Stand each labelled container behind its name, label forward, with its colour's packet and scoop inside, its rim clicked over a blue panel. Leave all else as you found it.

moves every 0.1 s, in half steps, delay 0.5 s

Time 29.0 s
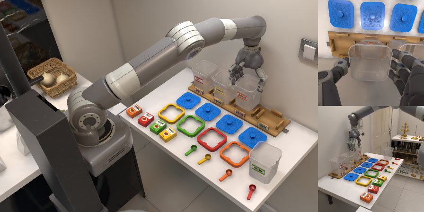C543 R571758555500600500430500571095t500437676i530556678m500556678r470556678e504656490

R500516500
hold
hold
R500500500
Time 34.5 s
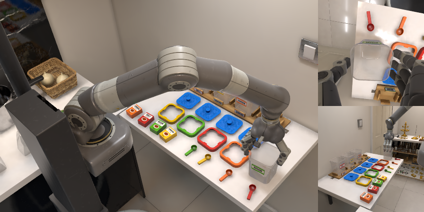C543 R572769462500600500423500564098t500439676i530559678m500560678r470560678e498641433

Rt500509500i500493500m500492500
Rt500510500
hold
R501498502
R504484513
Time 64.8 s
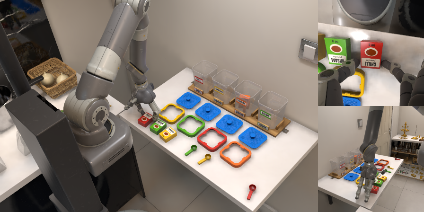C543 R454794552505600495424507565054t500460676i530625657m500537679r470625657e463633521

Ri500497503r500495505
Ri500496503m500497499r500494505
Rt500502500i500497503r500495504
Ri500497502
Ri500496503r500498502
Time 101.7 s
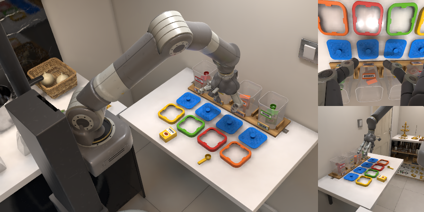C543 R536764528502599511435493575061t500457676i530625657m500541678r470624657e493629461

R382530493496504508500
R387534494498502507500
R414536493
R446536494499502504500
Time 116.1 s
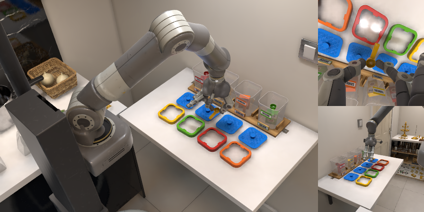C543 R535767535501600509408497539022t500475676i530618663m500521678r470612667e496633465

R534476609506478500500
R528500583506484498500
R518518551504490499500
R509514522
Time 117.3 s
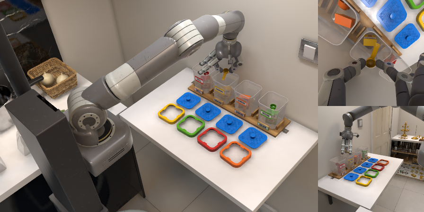C543 R550756580496598517401494509022t500475676i530618663m500521678r470612667e503654489

R500522500
R500508500
R500502500
hold
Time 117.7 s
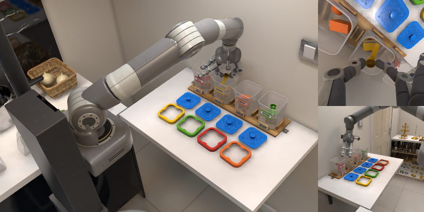C543 R550763578497598518402494518022t500475676i530618663m500521678r470612667e504655488

hold
Rt500501500r500505497
Rm500499500r500502499
Rt500499500m500501500r500499500
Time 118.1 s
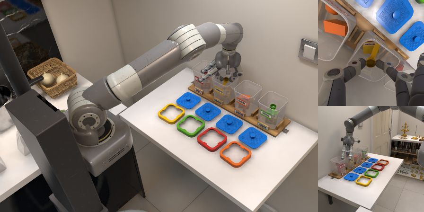C543 R550768578498598518402494518022t500475676i530618663m500521678r470612667e505658489

Rt500498500m500502500r500497502
Rt500496500m500504500r500497503
Rt500496500m500504500r500497503
Ri500503498m500504500r500505496
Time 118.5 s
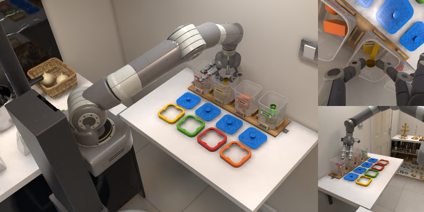C543 R550768578498598518402494518022t500475676i530618663m500521678r470615666e505658489

hold
hold
hold
Rr500501500
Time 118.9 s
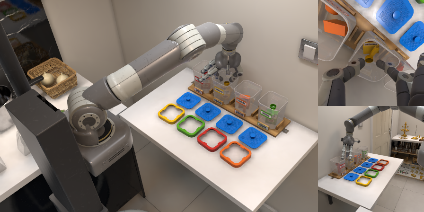C543 R550768578498598518402494518029t500472676i530618663m500525678r470612668e505658489

R500496500
R500476500
R493454498i500503497r500502498
R463444489497498499500i500504496r500506495e485452479
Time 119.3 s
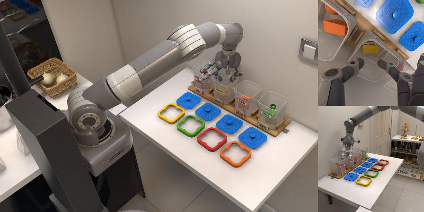C543 R550768578498598518402494518033t500471676i530619662m500527678r470617663e505658489

R430450478494498500500i500505496r500505496
R404474469492498500500r500505496
R393502466491496499500r500505496
R391522465491496499500i500504496m500501500
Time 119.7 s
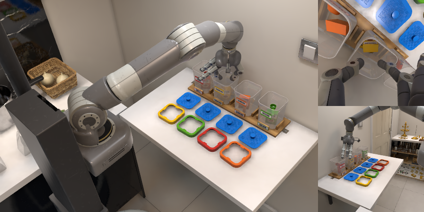C543 R550763578498598518402494518033t500471676i530619662m500527678r470616664e504655488

R393530466492496500500r500503497
R393534466492496500500i500504497r500503497
R395536466490496501500i500505496
R396540468490496501500i500503497r500504496
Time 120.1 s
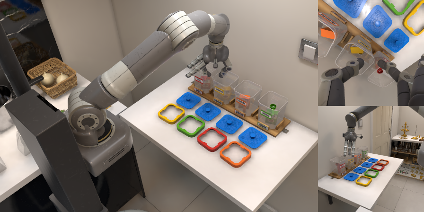C543 R533757573499599514401496516033t500471676i530621660m500527678r470621660e499644484

R397546467492498500500e479490527
R406554469494498500500i500501499e484500534
R418560473494496500500e487508544
R444558482e492518542
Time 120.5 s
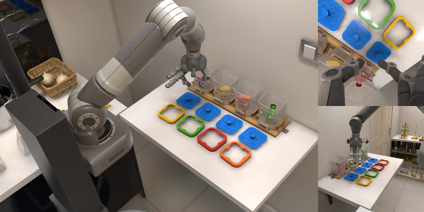C543 R509763565499600508401498514034t500471676i530623658m500528678r470622660e492634484

R470548493e499522532
R488526495498500501500i500502498e503514518
Re504506505
hold
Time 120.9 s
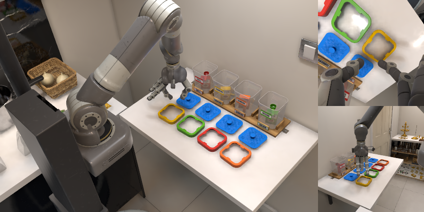C543 R485776558500600501401500511034t500471676i530623659m500528678r470622660e486631494

hold
Rt500497501i500501499m500503501r500503497
Rt500481505i500493505m500518504r500495504
Rt500459506i500484512m500540505r500483512
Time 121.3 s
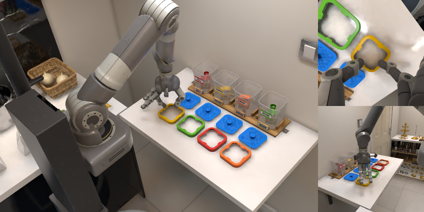C543 R481783556500600500401500511034t500471676i530623658m500528678r470622660e486634498

Rt500445500i500478514m500547501r500475515
Ri500483510m500543496r500482510
Ri500492504m500526495r500493503
Rt500486495i500500499m500513496r500501498
Rr500504497
Rt500495498i500506496r500506496
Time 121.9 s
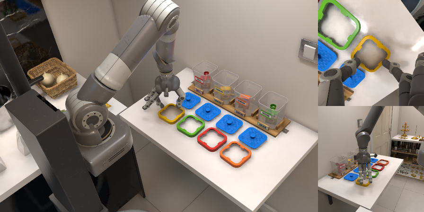C543 R481783556500600500401500511088t500445682i530608670m500556684r470607671e486634498

R500506500t500502499i500496498m500496500r500497497
R501518502t500504500m500495500
R501532502t500504500m500496500
R500546500t500503500m500497500r500501498
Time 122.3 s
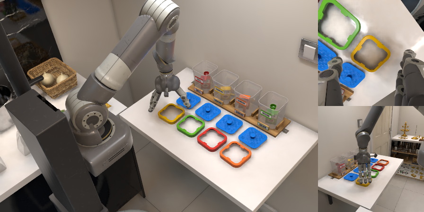C543 R481783556500600500401500511152t500411677i530590680m500590679r470589681e486634498

R500546500t500501500i500503499m500501500r500502499
R500534500t500509502i500496501m500495501r500496501
R499520498t500501500i500497500m500499500r500498500
Rt500509502i500495501m500495501r500495501
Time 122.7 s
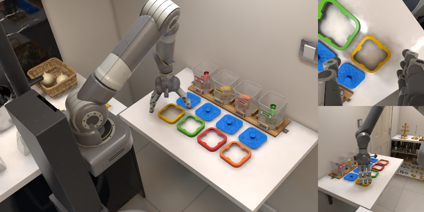C543 R481785557500600500401500511152t500411676i530585680m500586679r470584680e487636499

R500502500t500521504i500490503m500489503r500489503
R500500500500498500500t500501500i500499500m500499500r500499500
Rt500492497i500503498m500504498r500504498
Rt500486496
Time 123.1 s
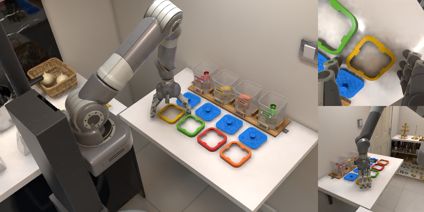C543 R481794557499600500401499511143t500417677i530584679m500583679r470583679e489642504

Rt500501498i500496499m500496499r500495499
Rt500512499i500489500m500489500r500489500
Rt500513500i500489500m500489500r500488500
Rt500500499i500501500m500501500r500501500
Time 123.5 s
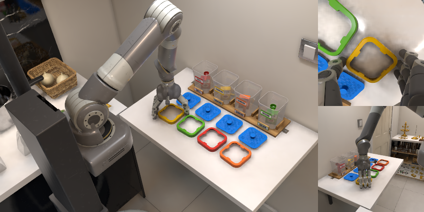C543 R482795557500600500401500510127t500426679i530578681m500576681r470577680e488642505

Rt500500501i500502500m500501500r500502500
Rt500505502i500500501m500498501r500500501
Rt500511502i500495501m500494501r500494501
Rt500502499i500498500m500498500r500498500
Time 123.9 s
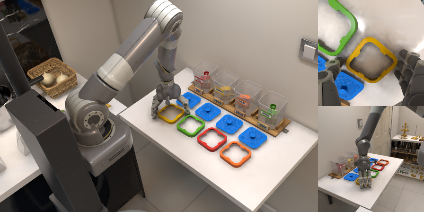C543 R482795557500600500401500510130t500422677i530576679m500576679r470575678e489642505

Rt500497498i500498499m500501499r500498499
Ri500499499r500498499
Ri500497499
Rt500504501i500499500m500497501
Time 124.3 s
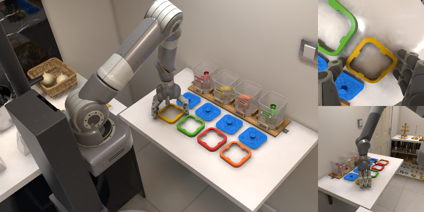C543 R481795557500600500401500510123t500427677i530573679m500574679r470572679e489642504

Rt500510501i500498500m500494501r500497500
Rt500504500i500499500m500494500r500500499
Rm500498500r500499500
Rt500505500i500497500m500495501r500498500
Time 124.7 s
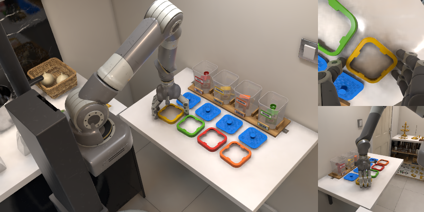C543 R481795557500600500401500510126t500425676i530570678m500575678r470569678e489642504

Rt500510502i500495501m500493502r500495501
Rt500510502
Rt500511501i500494500m500489501r500495500
Rr500496500
Ri500494500
Rt500508500i500496500m500492501r500500501
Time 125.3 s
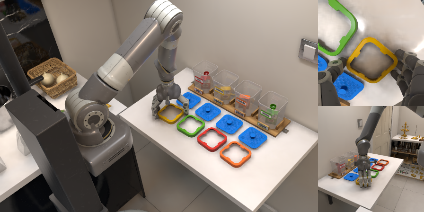C543 R481795557500600500401500510123t500428676i530568678m500574678r470566678e489642504

Rt500505500i500498500m500494501r500502500
Rt500503500i500499500m500495501r500503500
R506486505t500502500i500499500
R514468512501500502500t500502501i500500501m500496501r500503500
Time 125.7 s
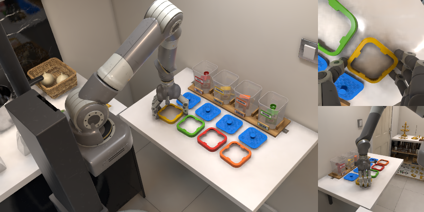C543 R482795557500600500401500510121t500430676i530566678m500574677r470561679e489642505

R537460532499502504500t500502501
R565464555498502507500t500502501
R583472570499502511500i500499500
R584478574499502511500t500505501i500498500m500494501r500499500
R569492558500502508500t500509501i500496500m500492501r500497500
R547506542501502504500t500510501i500496500r500496500
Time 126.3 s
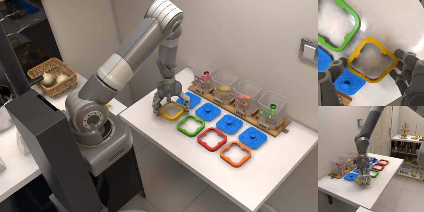C543 R484791559499600500401499510123t500428676i530566678m500574678r470564679e489641502

R526510521m500492501
R509506508t500507501i500497500m500493501r500499500
Rt500505500i500498500m500494501r500501500
Rt500504500i500499500m500495501r500502500
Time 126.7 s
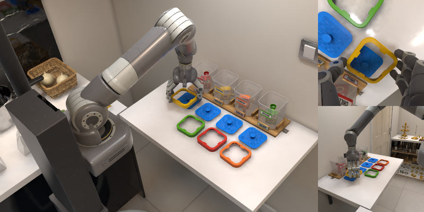C543 R503785575490600499401491512122t500428676i530566679m500573678r470564679e497652501

Rt500503500r500503500
R500510500t500502501m500496501
R500522500501502502500i500500499
R500526500
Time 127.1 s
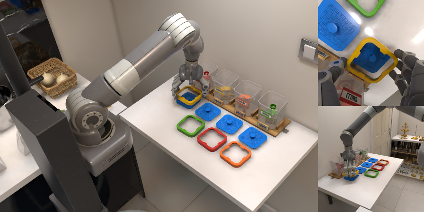C543 R506786578490599499401490513121t500429676i530565678m500574678r470561679e498655503

R500522500t500502500
R492514500i500500501
R485504498
R485502498501500496500
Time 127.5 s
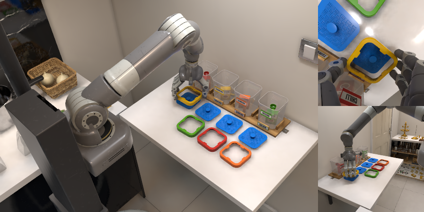C543 R506789578490599500401490513123t500427676i530565678m500573678r470564679e498657503

R491506499501500491500t500505501i500498500m500495501
R496512499501500489500t500508501i500497500m500494501r500498500
R498512501500500487500
R500508500
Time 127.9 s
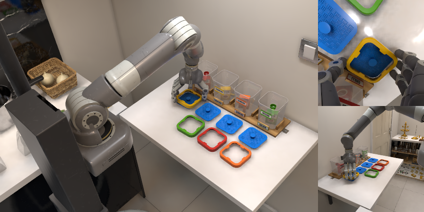C543 R504792578489599500401490513123t500427676i530566678m500573678r470564679e498659504

R500502500501498496500t500505501i500498500m500495501
Rt500504501i500499500r500501500
R500498500500500500500t500503500m500496500
Rt500503500
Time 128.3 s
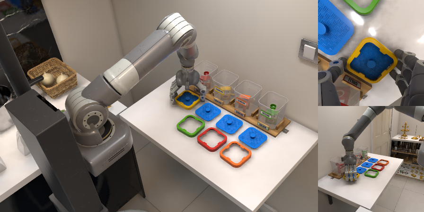C543 R503794577496600500401496513122t500428676i530565678m500573678r470563679e496657506

R500500500t500501500i500499500m500498500
Rt500500501i500501500m500500501
Rt500498500i500502500m500502500r500501500
Rt500497500i500503500m500503500r500503500
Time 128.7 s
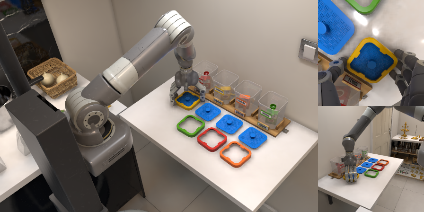C543 R503794577499600501401499513122t500428676i530565678m500573678r470562679e495655508

Rt500496500i500504500m500504500r500505500
Rt500492500i500511500m500509500r500514500
Rt500491500i500512500r500515500
Rt500494500i500509500m500503500r500511499
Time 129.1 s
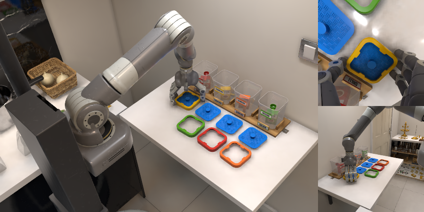C543 R503794578499600500401499513124t500427676i530566678m500574678r470563679e495656508

Rm500498500r500505499
hold
hold
hold
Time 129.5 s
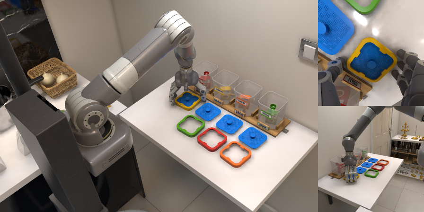C543 R503794578499600500401499513138t500421676i530574679m500582678r470573679e495656508

hold
R500470500500518500500t500502500i500499500m500498500r500498500e497482490
R498442501500538500500t500511500i500491500m500489500r500490500e487458485
R498440501499558498500t500512500i500489500m500487500r500488500e479454492
R498456501497570499500t500510500i500489500m500488500r500488500
R499476503498560501500t500506500i500489500m500487500r500488500
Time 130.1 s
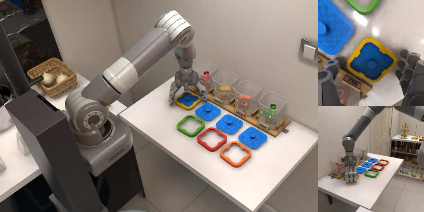C543 R503794578499600500401499513141t500416676i530581678m500581678r470581678e495656508

R501490502500542500500t500505500i500489500m500487500r500488500
R499498498500520500500t500506499i500489499m500487500r500488500
Rt500507499i500489499m500487500r500488500
R500500500500500500500t500509499i500488500m500488500r500488500
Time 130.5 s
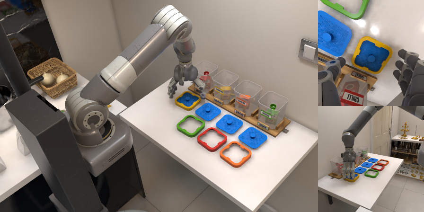C543 R503785578500600501408500539124t500425676i530573679m500572678r470572678e492648506

Rt500510500i500487500m500488500r500488500
Rt500511500i500488500m500488500r500488500
Rt500511500i500488500m500488500r500488500
Rt500510500i500488500m500488500r500488500
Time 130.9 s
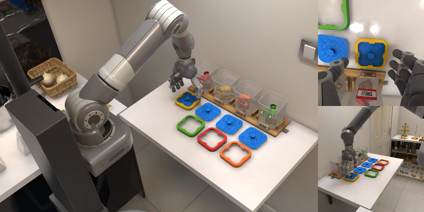C543 R503782578500600500426500568101t500432676i530560678m500556678r470557678e489645507

Rt500512500i500488500m500489500r500488500
Rt500512500i500489500m500495500r500495500
Rt500512500i500495500m500496500r500495500
Rt500512500i500496500r500497500
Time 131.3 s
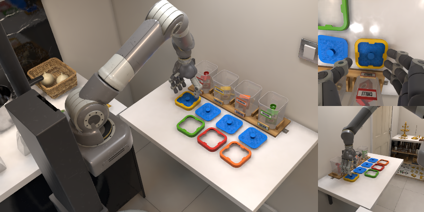C543 R503782578500600500426500568076t500442676i530545678m500542678r470543678e489645507

Rt500512500m500498500
Rt500502500m500498500r500498500
Rt500512496i500492498m500492498r500492498
R500518500t500504500i500499500m500499500r500499500
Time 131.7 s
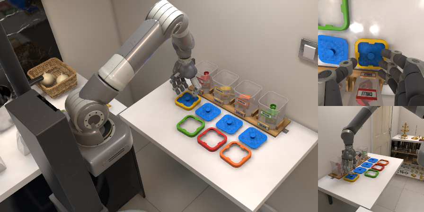C543 R503782578500600500426500568049t500457676i530529678m500529678r470530678e489645507

R500540500t500512497i500495499m500495499r500495499
R500546500500498500500t500498502i500503501m500504501r500503501
R499538498t500498502
R497526499
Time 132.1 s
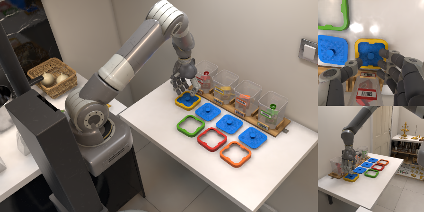C543 R503782578500600500426500568037t500467676i530527678m500527678r470527678e489645507

R498518501r500502500
R501510502
hold
hold
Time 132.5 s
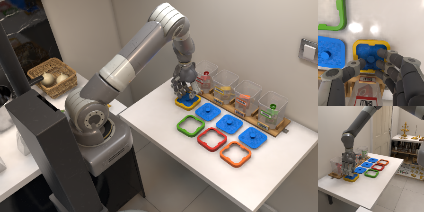C543 R503788578500600500426500567025t500475674i530523677m500523677r470523677e490649509

Rt500506500i500496500m500494500r500495500
Rm500490500r500490500
Ri500495500m500495500r500495500
Rt500506500i500495500m500495500r500495500
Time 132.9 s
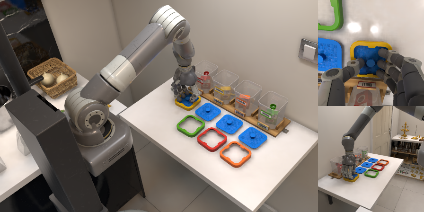C543 R503792578500600500426500567032t500471676i530526678m500526678r470526678e491652511

Rt500506500i500496500m500501500r500497500
Rt500501500i500501500m500499500r500499500
R499504498t500503499i500500499m500497499r500499500
Rt500505497i500498499m500494498r500498499
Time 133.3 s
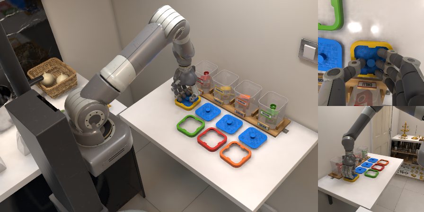C543 R503792578501600500426500567023t500475676i530523678m500521678r470520678e490652511

Rt500508497i500497499m500494498r500497499
Rt500507497
Ri500498499m500493498r500498499
Rt500507498i500498500
hold
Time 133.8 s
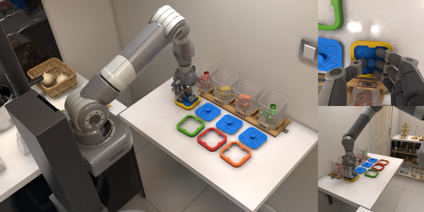C543 R503792578501600500426500567019t500478676i530520677m500521678r470517678e490652511

R500496500
R500480500
R500460500
R499444498
R501436497
R504434501
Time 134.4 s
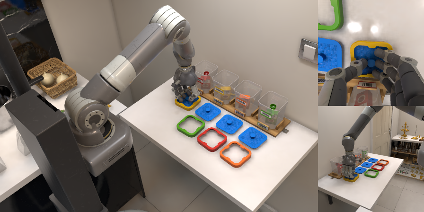C543 R503793578500600500426500567018t500479675i530516677m500520678r470514677e491652510

R506436500
R506434500
R508434500
R515436500498502501500
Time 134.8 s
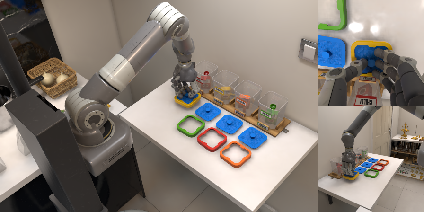C543 R503785578500600500426500567018t500480675i530516677m500521678r470514677e489647508

R523436501
R534436502e501484477
R550444499500502500500
R573464500
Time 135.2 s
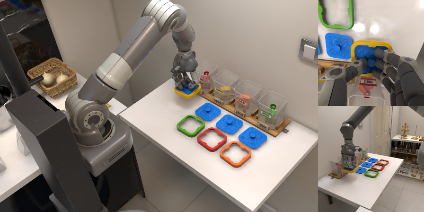C543 R504768578500600501426500567018t500480675i530516677m500521678r470514677e486636502

R590486501500504500500
R597504501
R596510499500504500500
R596512499
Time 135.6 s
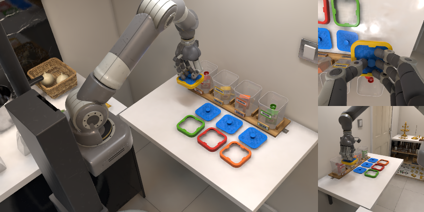C543 R510754578500600500426500568018t500480675i530516677m500521678r470514677e485632497

R590512499m500491498r500499500
R570510501501502497500
R546506500501504497500
R521502500
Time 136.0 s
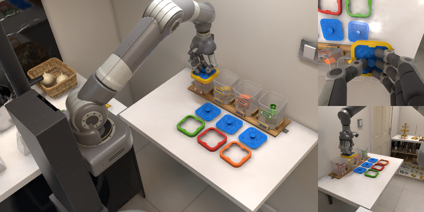C543 R530751578500600500428500569018t500480675i530516677m500521678r470514677e491641498

hold
hold
hold
R503512501
